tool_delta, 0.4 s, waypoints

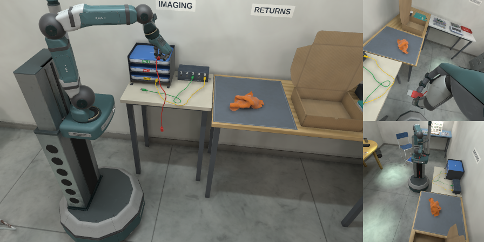R -86 553 1133, -20 90 39, 85 35 -38, 6, tips 15 21 125, 21 44 118, 5 40 64. Base. Camera 1740, 1 64 77, 100 -2 0

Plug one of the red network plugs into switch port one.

R510485464500500500494t504521496i497487491m500501500 B500500500
